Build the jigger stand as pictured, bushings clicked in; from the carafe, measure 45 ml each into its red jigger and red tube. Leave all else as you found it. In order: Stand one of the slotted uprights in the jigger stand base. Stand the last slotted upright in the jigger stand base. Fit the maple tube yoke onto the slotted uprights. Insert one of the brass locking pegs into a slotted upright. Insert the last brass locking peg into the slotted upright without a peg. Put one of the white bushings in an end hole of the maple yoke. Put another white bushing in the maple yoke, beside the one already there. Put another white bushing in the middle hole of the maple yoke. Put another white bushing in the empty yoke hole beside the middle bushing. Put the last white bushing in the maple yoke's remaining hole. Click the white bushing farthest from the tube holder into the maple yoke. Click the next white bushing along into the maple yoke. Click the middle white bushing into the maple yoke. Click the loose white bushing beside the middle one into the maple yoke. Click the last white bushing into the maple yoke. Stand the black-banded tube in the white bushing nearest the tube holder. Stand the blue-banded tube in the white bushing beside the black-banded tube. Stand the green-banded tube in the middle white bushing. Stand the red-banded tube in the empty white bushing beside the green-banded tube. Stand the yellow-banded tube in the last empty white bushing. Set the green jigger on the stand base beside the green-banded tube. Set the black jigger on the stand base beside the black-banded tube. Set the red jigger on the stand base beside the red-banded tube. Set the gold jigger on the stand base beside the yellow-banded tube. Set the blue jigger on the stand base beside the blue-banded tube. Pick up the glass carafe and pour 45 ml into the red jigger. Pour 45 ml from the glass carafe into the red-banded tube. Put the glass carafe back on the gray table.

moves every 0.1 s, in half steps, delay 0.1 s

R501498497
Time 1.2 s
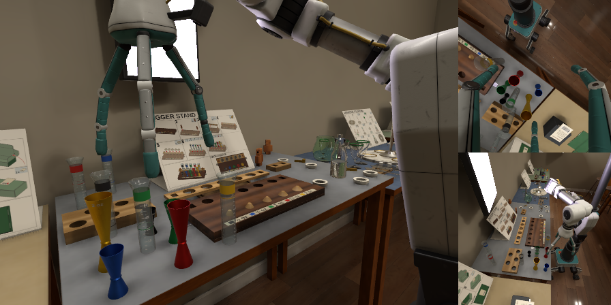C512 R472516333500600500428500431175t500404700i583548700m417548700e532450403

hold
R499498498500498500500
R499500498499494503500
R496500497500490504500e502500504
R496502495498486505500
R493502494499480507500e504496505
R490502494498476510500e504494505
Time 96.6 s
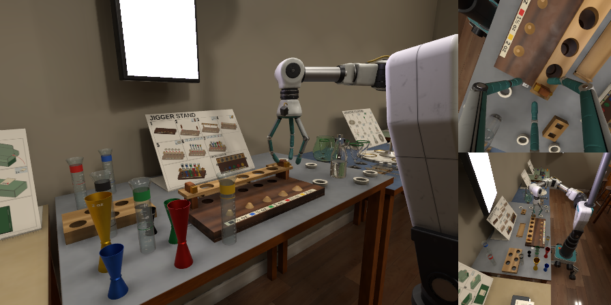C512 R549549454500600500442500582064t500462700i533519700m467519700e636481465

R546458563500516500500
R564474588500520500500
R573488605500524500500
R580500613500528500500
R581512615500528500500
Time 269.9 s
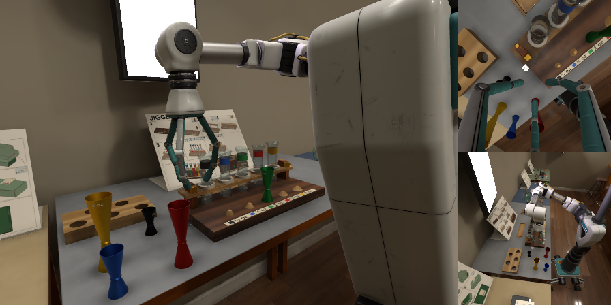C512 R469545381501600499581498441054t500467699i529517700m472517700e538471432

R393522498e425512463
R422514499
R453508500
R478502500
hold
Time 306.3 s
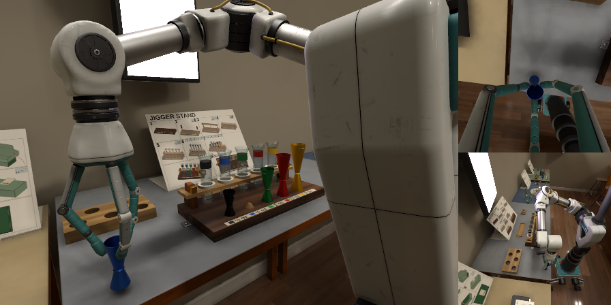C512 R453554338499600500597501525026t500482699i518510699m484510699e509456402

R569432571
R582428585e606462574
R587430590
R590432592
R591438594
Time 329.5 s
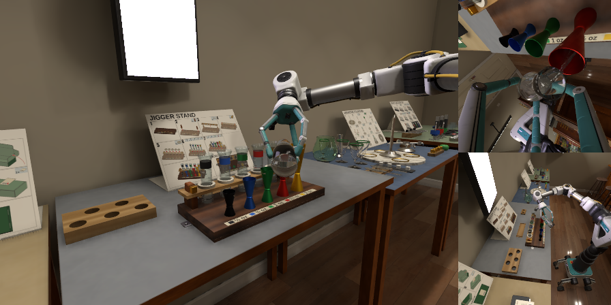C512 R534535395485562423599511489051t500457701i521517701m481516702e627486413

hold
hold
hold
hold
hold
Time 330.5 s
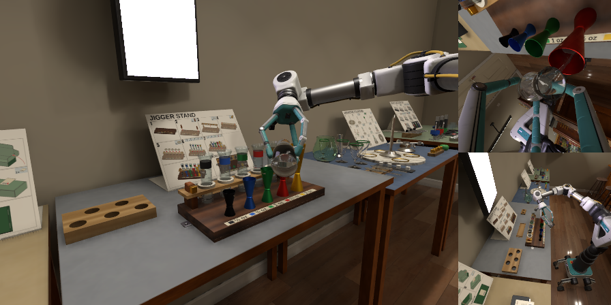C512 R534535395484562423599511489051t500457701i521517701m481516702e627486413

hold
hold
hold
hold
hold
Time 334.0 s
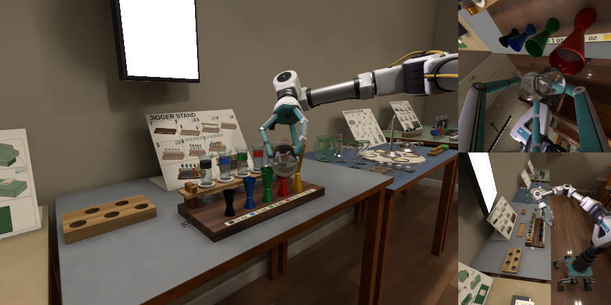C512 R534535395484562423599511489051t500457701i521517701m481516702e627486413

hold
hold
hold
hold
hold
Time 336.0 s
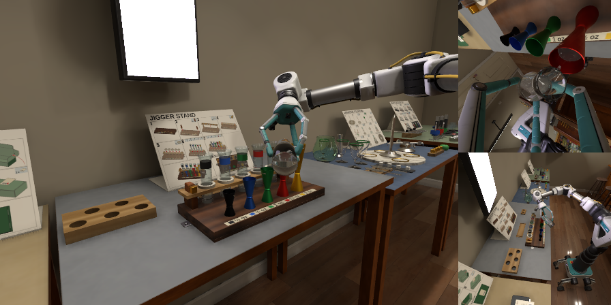C512 R534534395484560421599511489051t500457701i521517701m481516702e627487413

hold
hold
hold
hold
hold
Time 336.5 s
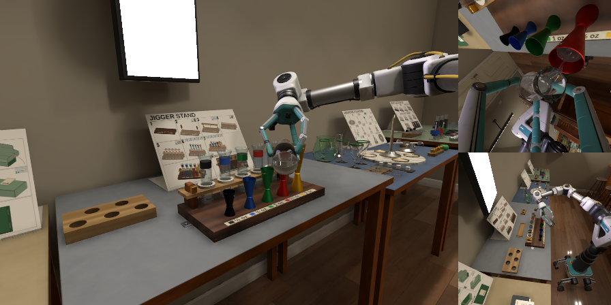C512 R534534395484559421599511489051t500457701i521517701m481516702e627487413

hold
hold
hold
hold
hold
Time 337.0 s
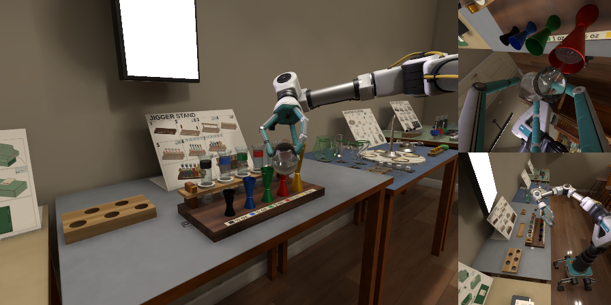C512 R534534395484559421599511489051t500457701i521517701m481516702e627487413

hold
hold
hold
hold
hold
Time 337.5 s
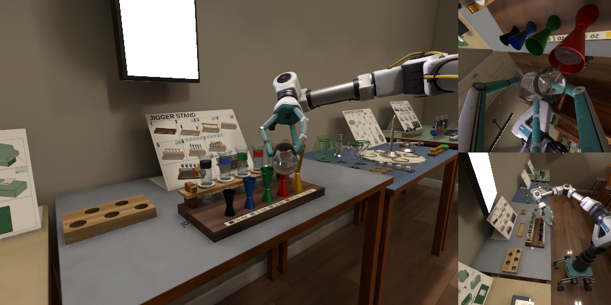C512 R534534395484559421599511489051t500457701i521517701m481516702e627487413

hold
hold
hold
hold
hold
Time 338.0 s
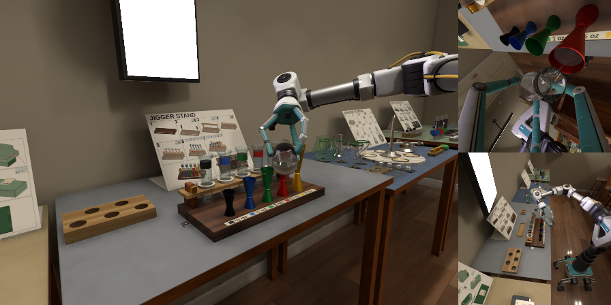C512 R534534395484559421599511489051t500457701i521517701m481516702e627487413

hold
hold
hold
hold
hold
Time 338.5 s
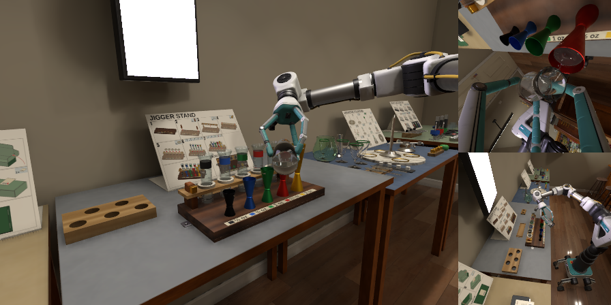C512 R534534395484559421599511489051t500457701i521517701m481516702e627487413

hold
hold
hold
hold
hold
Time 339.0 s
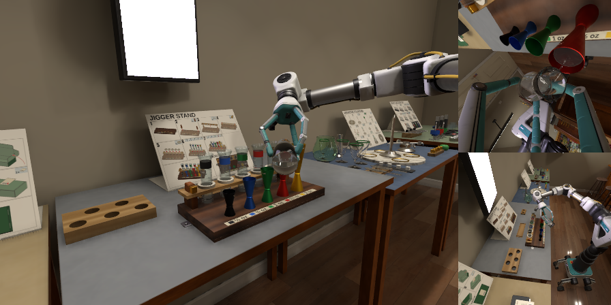C512 R534534395484559421599511489051t500457701i521517701m481516702e627487413

hold
hold
hold
hold
hold
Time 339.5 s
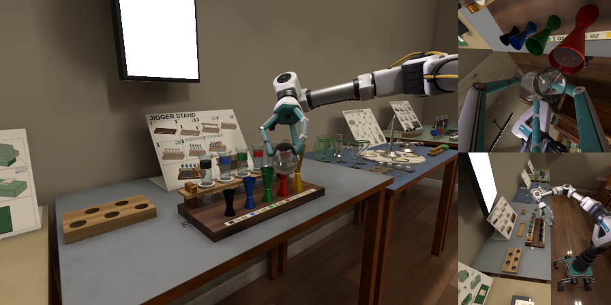C512 R534534395484559421599511489051t500457701i521517701m481516702e627487413

hold
hold
hold
hold
hold
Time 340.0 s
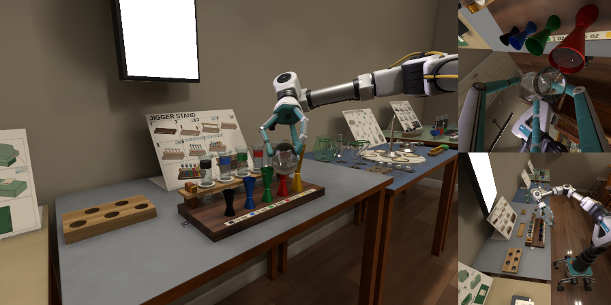C512 R534534395484559421599511489051t500457701i521517701m481516702e627487413

hold
hold
hold
hold
hold
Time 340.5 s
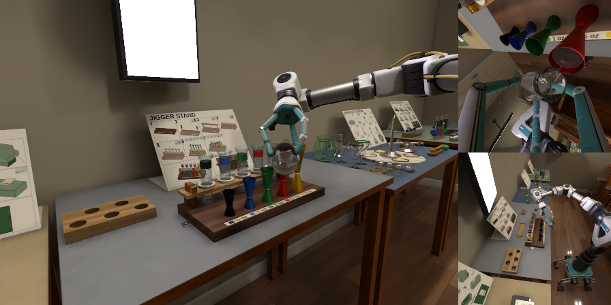C512 R534534395484559421599511489051t500457701i521517701m481516702e627487413

hold
hold
hold
hold
hold
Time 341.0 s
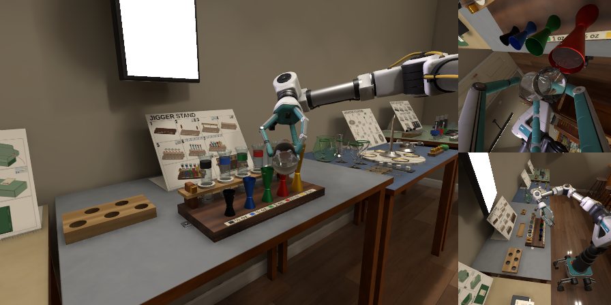C512 R534534395484559421599511489051t500457701i521517701m481516702e627487413

hold
hold
hold
hold
hold
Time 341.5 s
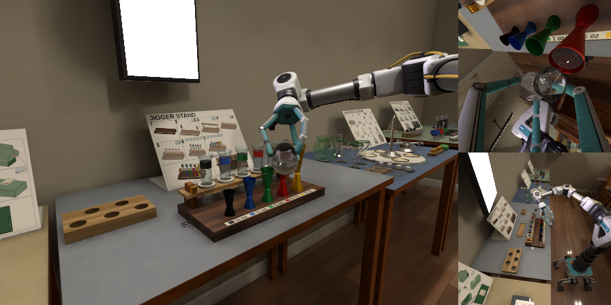C512 R534534395484559421599511489051t500457701i521517701m481516702e627487413

hold
hold
hold
hold
hold
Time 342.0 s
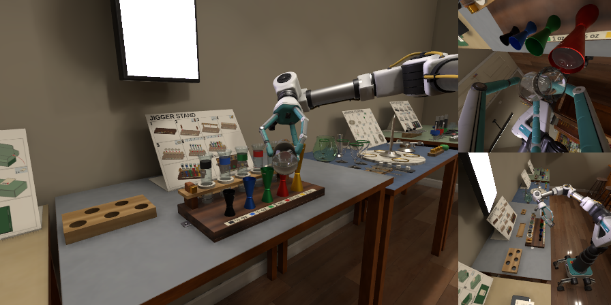C512 R534534395484559421599511489051t500457701i521517701m481516702e627487413

hold
hold
hold
hold
hold
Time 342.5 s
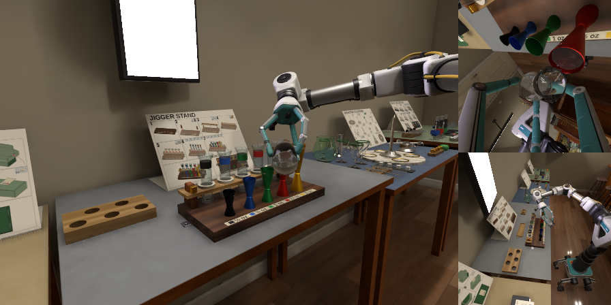C512 R534534395484559421599511489051t500457701i521517701m481516702e627487413

hold
hold
hold
hold
hold
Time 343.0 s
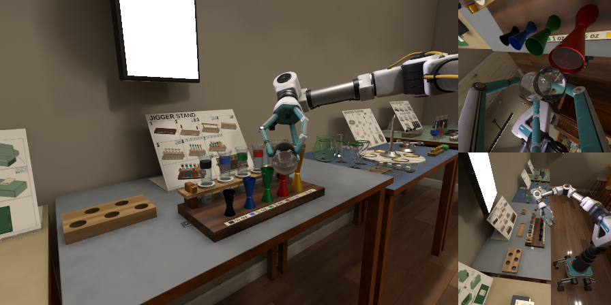C512 R534534395484559421599511489051t500457701i521517701m481516702e627487413

hold
hold
hold
hold
hold
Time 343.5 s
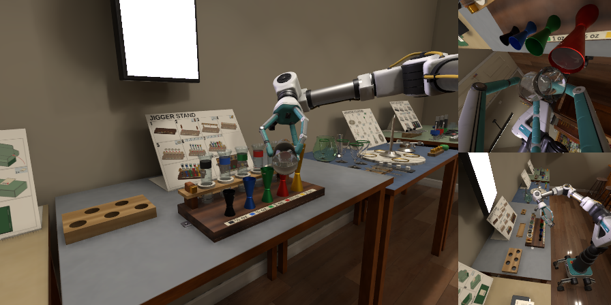C512 R534534395484559421599511489051t500457701i521517701m481516702e627487413

hold
hold
hold
hold
hold
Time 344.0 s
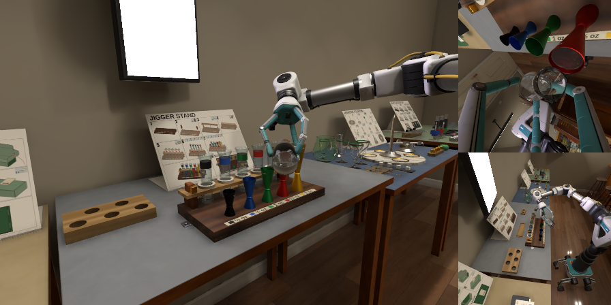C512 R534534395484559421599511489051t500457701i521517701m481516702e627487413

hold
hold
hold
hold
hold
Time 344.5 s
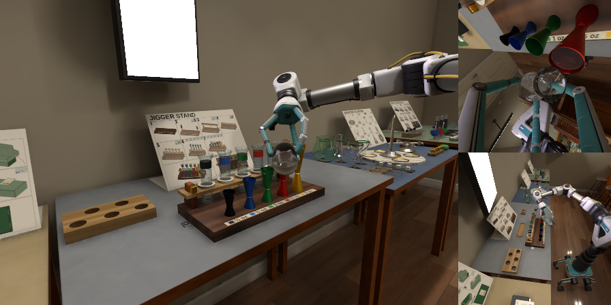C512 R534534395484559421599511489051t500457701i521517701m481516702e627487413

hold
hold
hold
hold
hold
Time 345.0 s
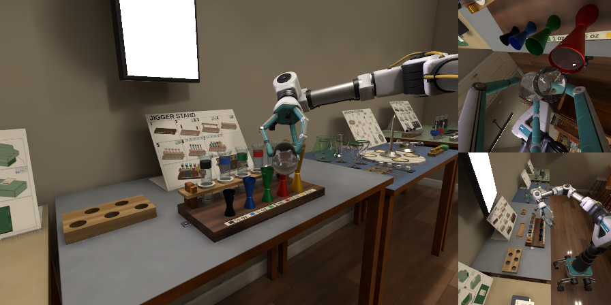C512 R534534395484559421599511489051t500457701i521517701m481516702e627487413

hold
hold
R499496498498500501500
hold
R499494498496500502500
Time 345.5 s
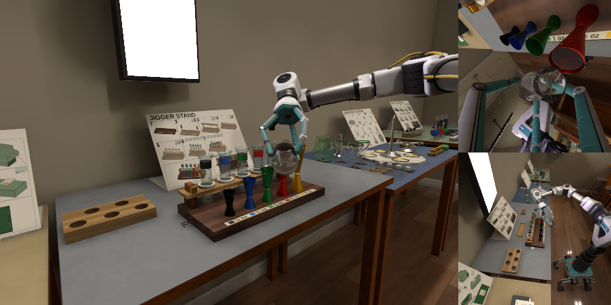C512 R534534396484559421599511489051t500457701i521517701m481516702e627487413

hold
hold
hold
hold
hold
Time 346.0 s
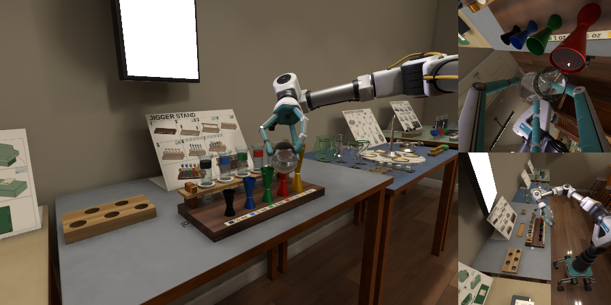C512 R534533396484558420599511488051t500457701i521517701m481516702e627487413

hold
hold
hold
hold
hold
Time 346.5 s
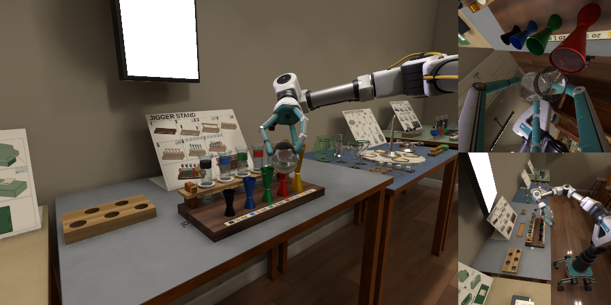C512 R534533396484558420599511488051t500457701i521517701m481516702e627487413

hold
hold
hold
hold
hold
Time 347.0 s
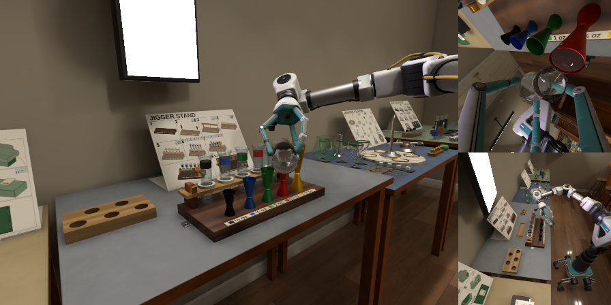C512 R534533396484558420599511488051t500457701i521517701m481516702e627487413

hold
hold
hold
hold
hold
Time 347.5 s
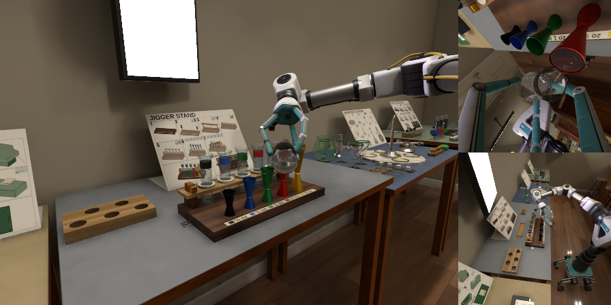C512 R534533396484558420599511488051t500457701i521517701m481516702e627487413

hold
hold
hold
hold
hold
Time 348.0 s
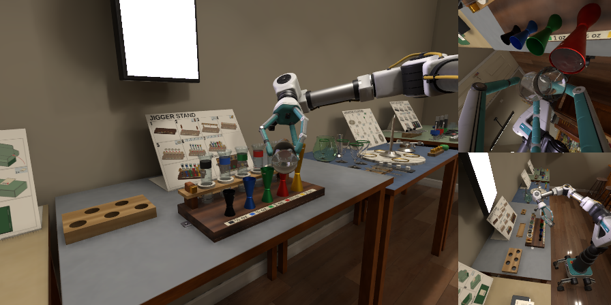C512 R534533396484558420599511488051t500457701i521517701m481516702e627487413

hold
hold
hold
hold
hold
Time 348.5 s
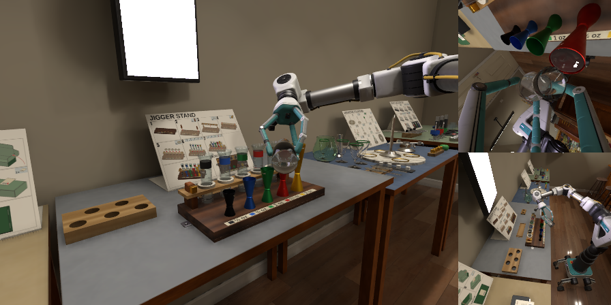C512 R534533396484558420599511488051t500457701i521517701m481516702e627487413

hold
hold
hold
hold
hold
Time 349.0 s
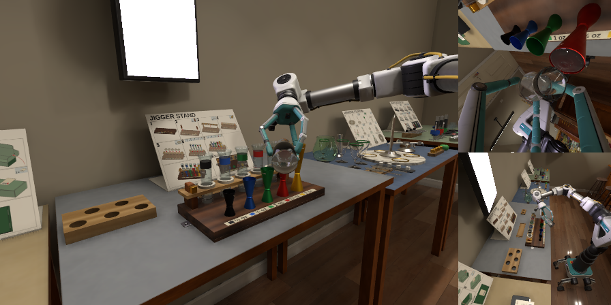C512 R534533396484558420599511488051t500457701i521517701m481516702e627487413

hold
hold
hold
hold
hold
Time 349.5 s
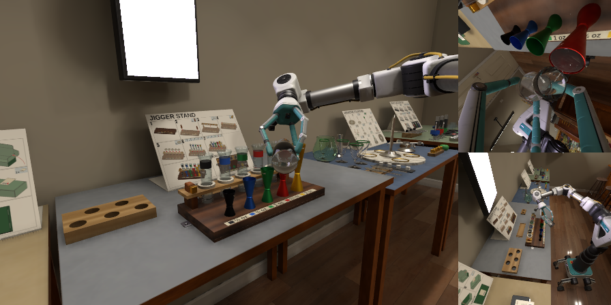C512 R534533396484558420599511488051t500457701i521517701m481516702e627487413

hold
hold
hold
hold
hold
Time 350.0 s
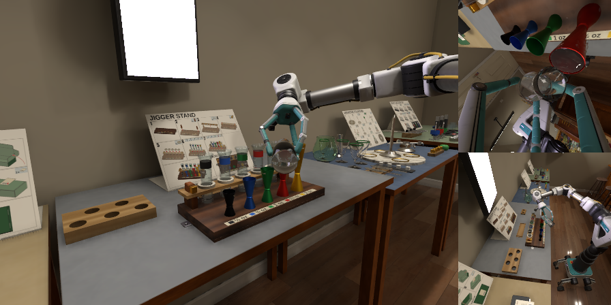C512 R534533396484558420599511488051t500457701i521517701m481516702e627487413

R500498496503500501500
R500496496506500499500
R500488496508500498500
R500480496510500498500
R496470500508500498500
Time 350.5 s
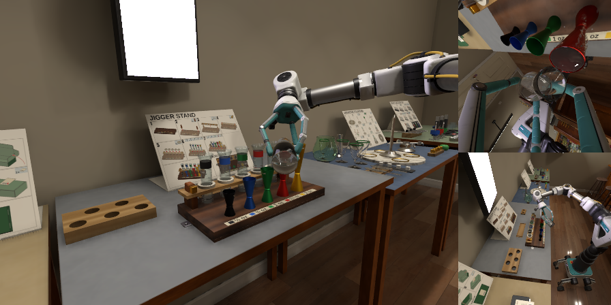C512 R534533396484561422599511489051t500457701i521517701m481516702e627486413

R490464507508500498500e487476500
R480466523
R469472537
R459484553
R450492563
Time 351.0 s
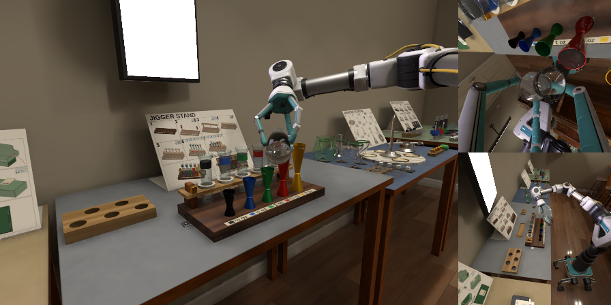C512 R529527402485564424599511489051t500457701i521517701m481516702e620482414

R449500566
R450502562498500501500
R460504550
R469506537498500501500
R482506522498500501500
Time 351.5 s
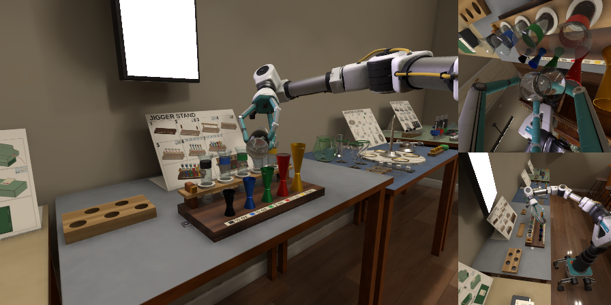C512 R520528415485562423599510489051t500457701i521517701m481516702e603484415

R491504509
R498502501
hold
R501498497
hold
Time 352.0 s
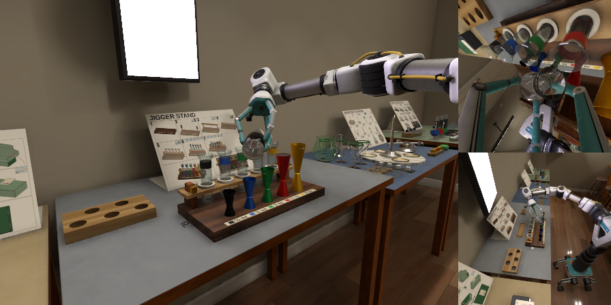C512 R518529417485562423599511489051t500457701i521517701m481516702e600485415

hold
hold
hold
hold
hold
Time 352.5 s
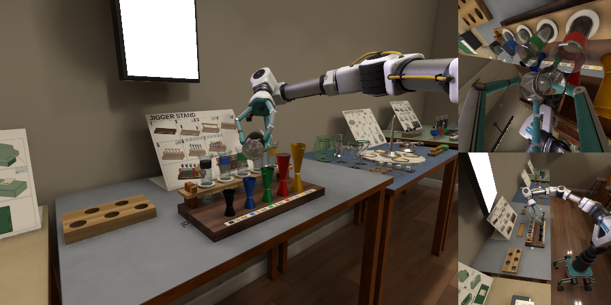C512 R518530417485562423599511489051t500457701i521517701m481516702e600485415

hold
R500494496498500501500
R501494497496500502500
R501496497495500503500
R502496499492500502500
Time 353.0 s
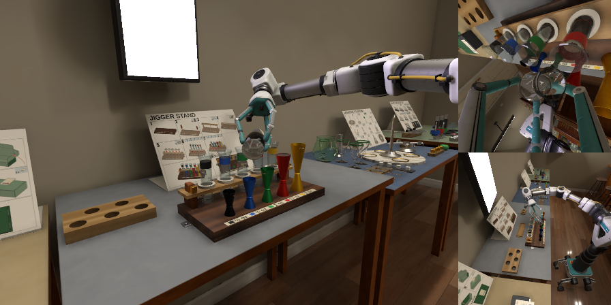C512 R518529417484561422599511489051t500457701i521517701m481516702e600486416

R501494497492500502500
R501494497492500502500
hold
R501494497496500502500
R501494497496500502500
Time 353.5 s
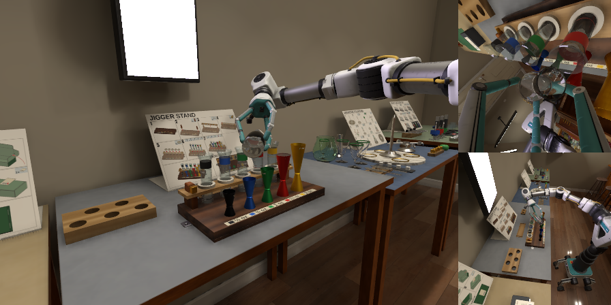C512 R518529417484556419599511488051t500457701i521517701m481516702e599488416

R501494497496500502500
R501494497496500500500
R501494497496500500500e485504501
R501494497496500500500
R501494497496500502500
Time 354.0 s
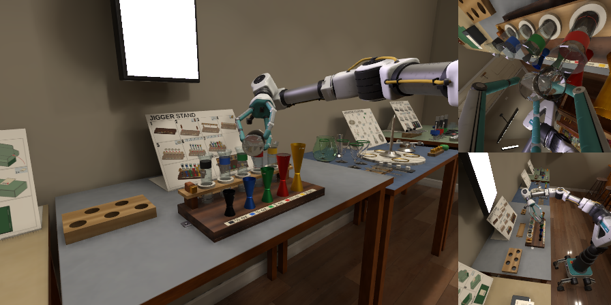C512 R518528417484553417599511488051t500457701i521517701m481516702e598488416

R501494497496500502500
R501494497496500502500
R501494497496500502500
R501494497496500502500
R500496496496500500500
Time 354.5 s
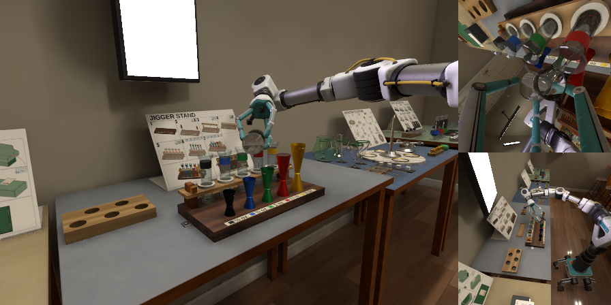C512 R519527418483551416598512488051t500457701i521517701m481516702e597489416

R500496496496500500500
R498496496496500500500
R501494497496500502500
R501494497496500502500
R503494496496500502500
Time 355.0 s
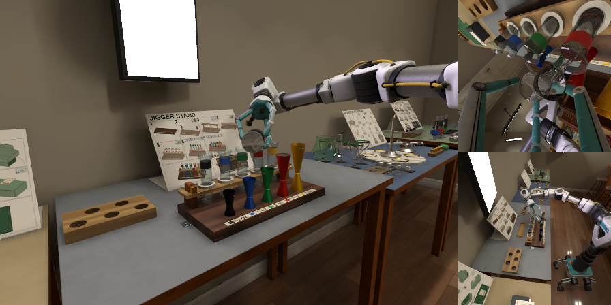C512 R518527418483548414598512487051t500457701i521517701m481516702e596490416

R501494497496500502500
R501494497496500502500e488500497
R501496497496500502500e484498499
Re485496501
hold
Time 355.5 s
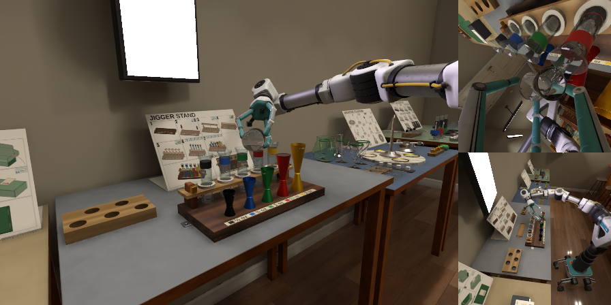C512 R518526418482545413598513487051t500457701i521517701m481516702e595490416

R500496496
hold
hold
hold
hold
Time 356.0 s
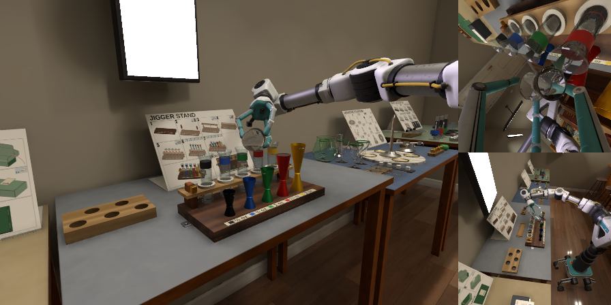C512 R518526418482545413598513487051t500457701i521517701m481516702e595489416

hold
hold
hold
hold
hold
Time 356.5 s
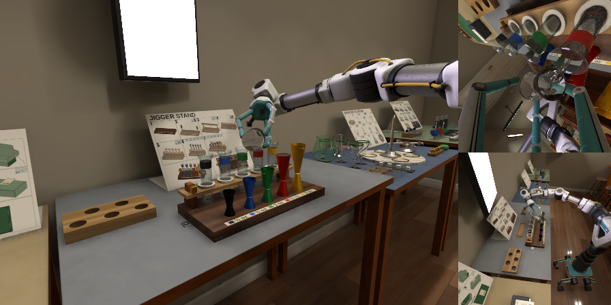C512 R518526418482545413598513487051t500457701i521517701m481516702e595489416

hold
hold
hold
hold
hold
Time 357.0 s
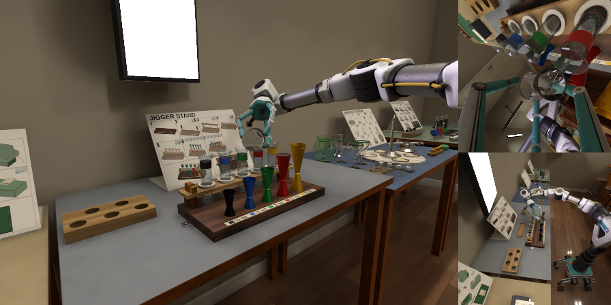C512 R518526418482545413598513487051t500457701i521517701m481516702e595489416

hold
hold
hold
hold
hold
